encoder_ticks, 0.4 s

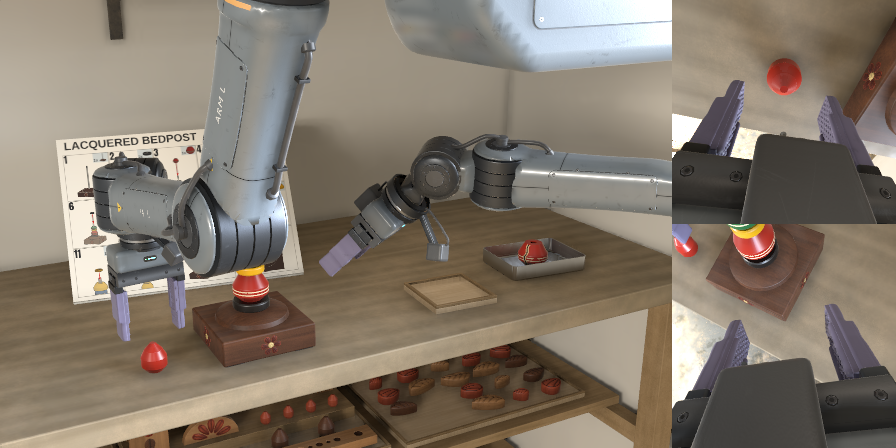R joints -4 14 -37 106 -8 -49 14, 440 10 155, 57 42 -71, 59 -81 -1, 72. L joints 16 3 9 72 -35 -89 30, 511 286 75, 0 0 -100, 8 -100 0, 70. Torso joints 577. Base. Camera -583 509 566, 86 -41 -30, -43 -90 -2
2006,2204,1631,3255,1956,1485,2204,72,2230,2086,2152,2871,1654,1039,2385,70,577,0,0,2048

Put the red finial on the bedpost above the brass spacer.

2006,2204,1631,3255,1956,1485,2204,72,2232,2096,2138,2850,1663,1061,2387,70,577,0,0,2048
